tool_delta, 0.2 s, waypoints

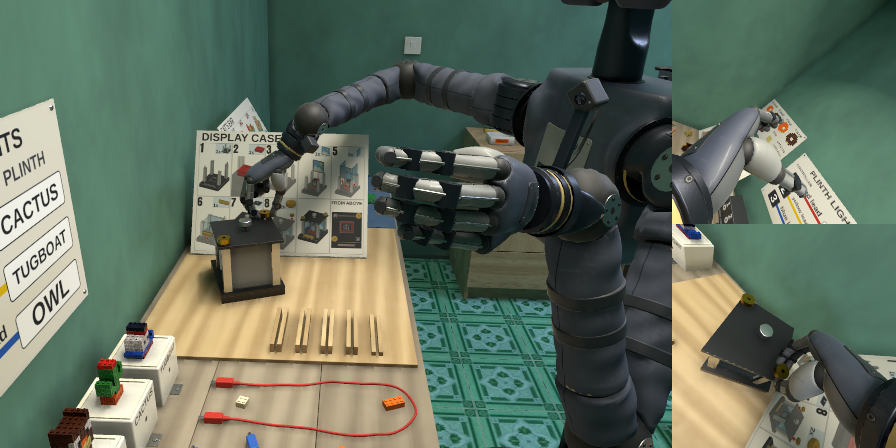R -142 456 1103, 1 100 -1, -98 1 -20, 18, tips 14 32 124, 24 65 125, 6 64 125, -10 41 57, -21 40 52. L 47 127 419, -99 -14 9, 6 22 97, 96, tips 15 12 123, 21 -106 124, 4 -106 125, -13 -107 122, -28 -104 102. Base. Camera 608, 1 40 92, 100 -3 0

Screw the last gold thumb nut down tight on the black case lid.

R500500499499499548485t504510497i499493498m500495498r499501498l500500500 L500500500 B500500500
